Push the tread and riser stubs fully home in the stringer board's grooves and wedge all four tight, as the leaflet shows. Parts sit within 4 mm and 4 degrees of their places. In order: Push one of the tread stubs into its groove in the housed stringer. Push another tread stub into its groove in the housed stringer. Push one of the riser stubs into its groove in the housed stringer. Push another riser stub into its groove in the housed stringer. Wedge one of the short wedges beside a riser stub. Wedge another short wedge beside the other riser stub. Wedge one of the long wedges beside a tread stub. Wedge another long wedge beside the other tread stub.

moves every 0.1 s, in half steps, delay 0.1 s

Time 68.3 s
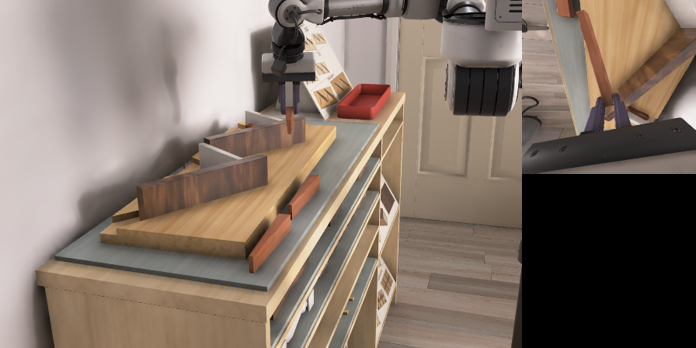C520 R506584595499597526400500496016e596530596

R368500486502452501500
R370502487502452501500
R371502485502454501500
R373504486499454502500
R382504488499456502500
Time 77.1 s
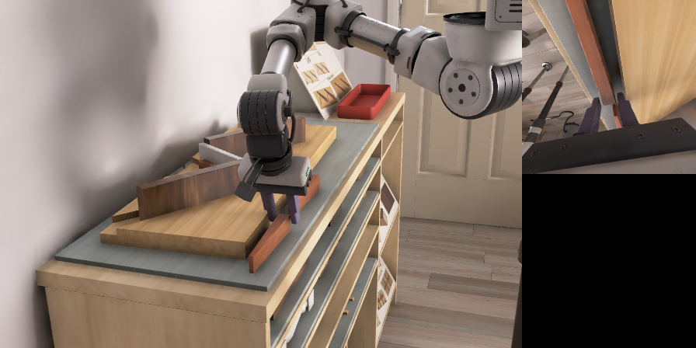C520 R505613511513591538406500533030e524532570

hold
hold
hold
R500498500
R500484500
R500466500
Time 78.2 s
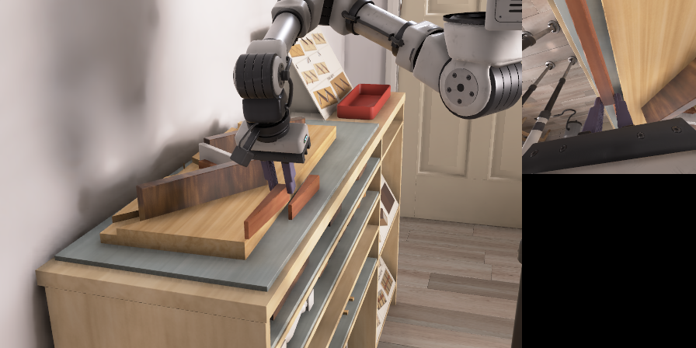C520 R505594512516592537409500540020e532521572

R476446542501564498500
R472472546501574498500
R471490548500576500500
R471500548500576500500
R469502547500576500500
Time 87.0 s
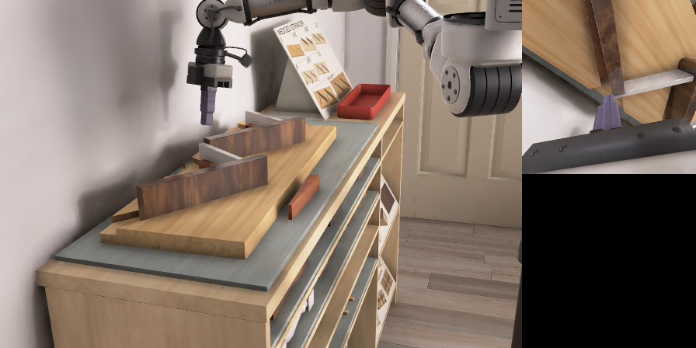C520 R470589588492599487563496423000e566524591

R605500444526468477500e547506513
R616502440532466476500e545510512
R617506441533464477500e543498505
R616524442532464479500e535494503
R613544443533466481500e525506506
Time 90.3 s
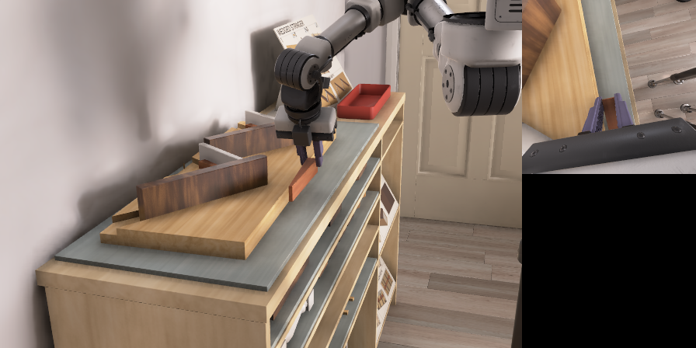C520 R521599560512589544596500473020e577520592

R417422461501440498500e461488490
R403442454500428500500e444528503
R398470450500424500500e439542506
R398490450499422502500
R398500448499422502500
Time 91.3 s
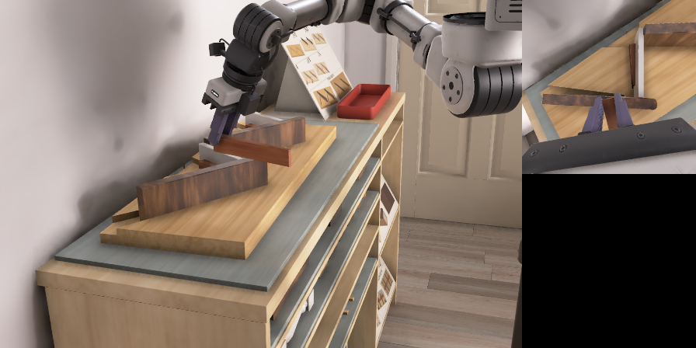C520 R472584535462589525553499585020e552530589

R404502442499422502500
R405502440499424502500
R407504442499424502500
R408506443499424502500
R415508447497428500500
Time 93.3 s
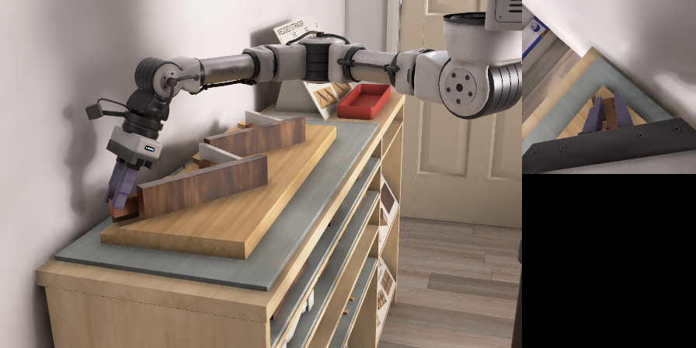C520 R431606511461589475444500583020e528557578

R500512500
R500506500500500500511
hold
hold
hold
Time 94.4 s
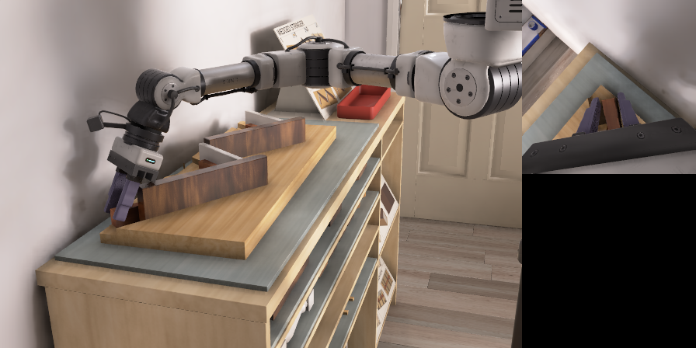C520 R430608510459588476444496582031e527557577

R478494487510494514500
R487498491506496509500
hold
R500500500
R500498500500500500469
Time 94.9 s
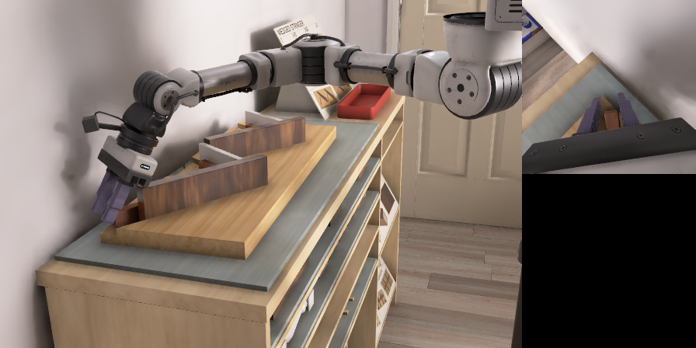C520 R426607508453586480441487580031e525556575

hold
hold
hold
hold
hold
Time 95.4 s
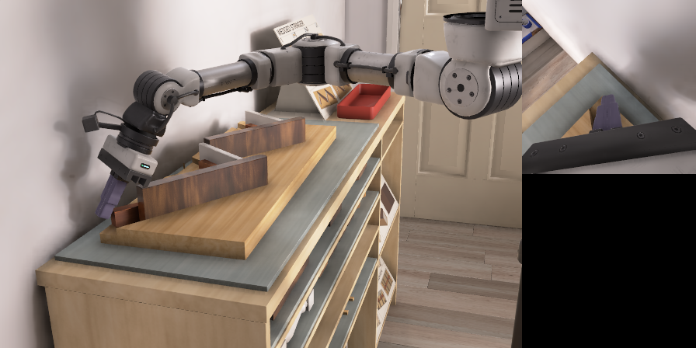C520 R426607508453586480441487580000e525556575

R502502501
R509504509495500494500
R518506515488500486500
R526504523482500480500
R530502523483500479500
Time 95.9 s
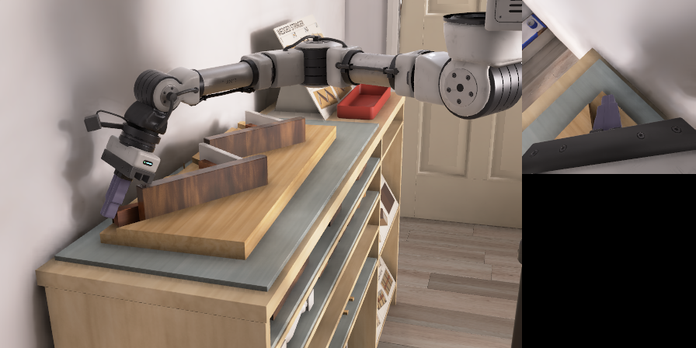C520 R430608510461588473440498580000e527558577

R528500522492500484500
R528500520500500490500
R527502521503500492500
R527502521503500495500
R527502521503500495500e516500516
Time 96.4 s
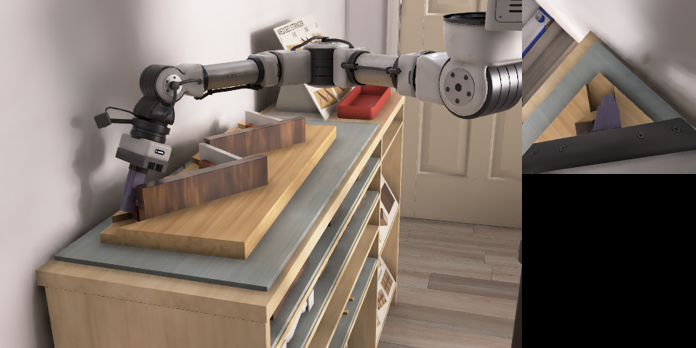C520 R437608516469590471441506580000e532558581

R526500518503500495500e516502512
R520500514
R514498512501500498500
R511504505
R505500503
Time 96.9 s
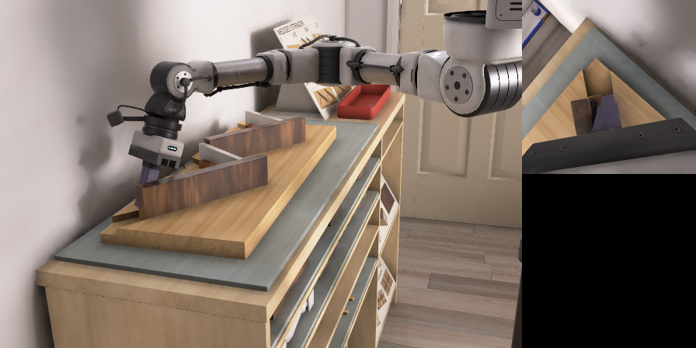C520 R442608519471592472441506580000e535559583

R503500502
hold
hold
R503502502
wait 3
R496502499
R489500495
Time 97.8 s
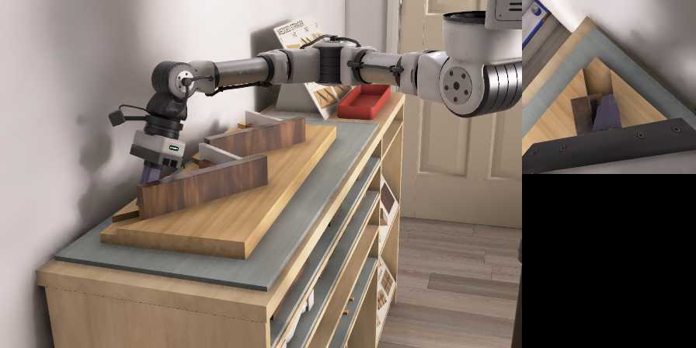C520 R442608520471592472441506580000e535559584

R489486492
R495466497
R500438500
R504418501
R520408492502500497500
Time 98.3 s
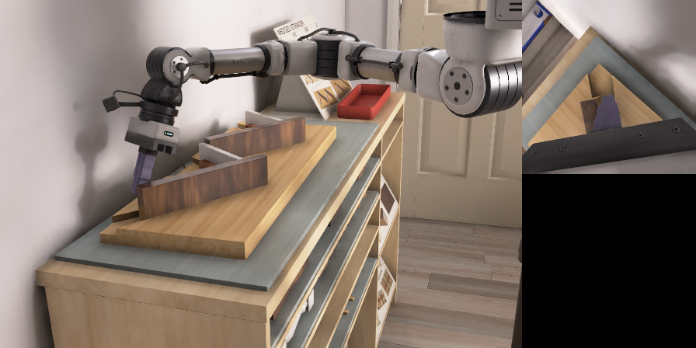C520 R441597519471592472441506580000e534553583

R542406486506500495540
R573408473510500490540
R599416467514500488540
R615438461516500484540
R622464459515500482540
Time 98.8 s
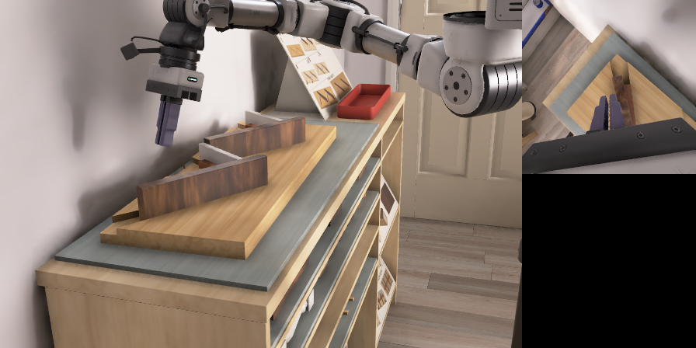C520 R461575511479596481441503581019e539535583

R624486455515502482540
R624496455515502482526
R624500455515500482500
R618502458515500482500e499468484
R597502466513500485500e484500488
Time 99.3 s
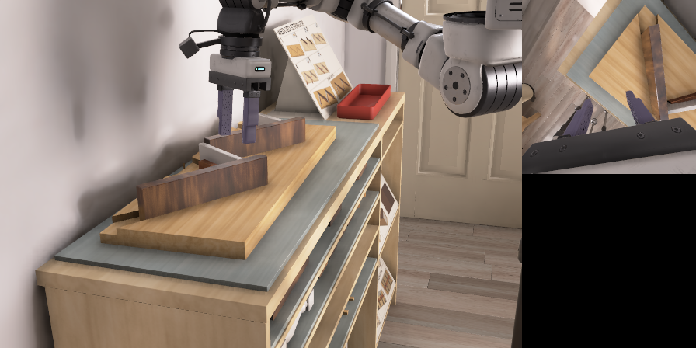C520 R493573500494600495442500582059e542523580

R574502474510500490500e476514488
R543502484505500493500
R519500494
R504500498500500497500
hold
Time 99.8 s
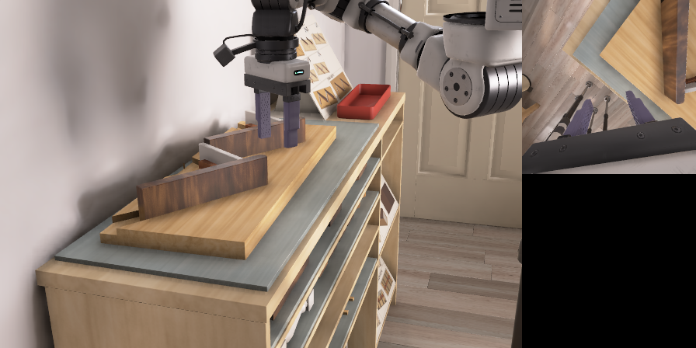C520 R503574496499600500442499582059e539525579

hold
hold
hold
hold
hold
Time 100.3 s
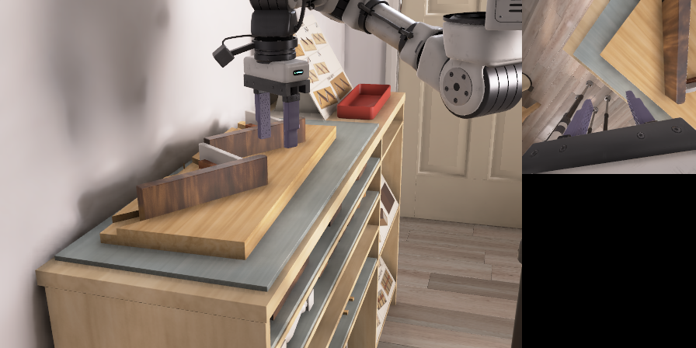C520 R503574496499600500442500582059e539525579

hold
hold
hold
hold
hold
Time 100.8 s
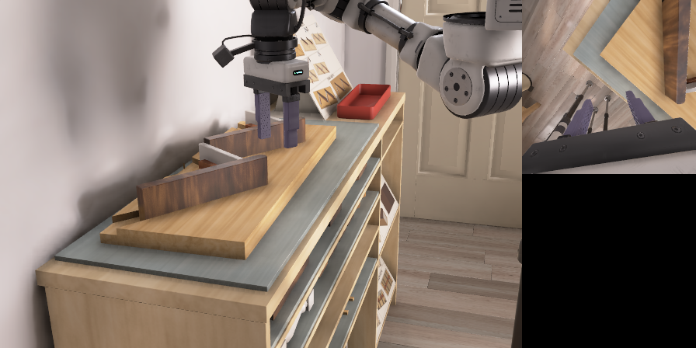C520 R503574496499600500442500582059e539525579

done
